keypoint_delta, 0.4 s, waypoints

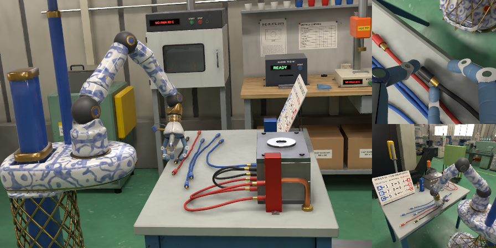R -96 663 1969, -7 88 -46, 12 47 88, 48, tips 0 -32 147, 27 16 146, -28 16 146. Base. Camera 1525, -2 26 97, 100 6 0

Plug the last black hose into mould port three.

R517502498500497495501502504t500498500i503503501m497503502
